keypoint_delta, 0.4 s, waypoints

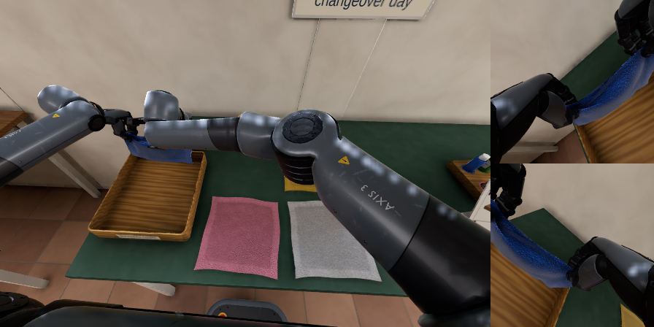R -220 464 502, -1 100 0, -3 0 100, 0, tips 18 44 120, 25 60 124, 6 60 125, -13 55 121. L -400 458 504, 0 100 0, -12 0 -99, 3, tips 17 -40 122, 25 -59 125, 6 -59 125, -13 -52 121. Base. Head 4 50. Camera 628, 0 77 64, 100 0 0

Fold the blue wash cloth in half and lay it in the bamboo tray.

R502507504500500502499500502t503522489i499482493m500490495r500501500 L502512503500499505498499496t504473487i498520491m500512495r500500500 B500500500 E500500
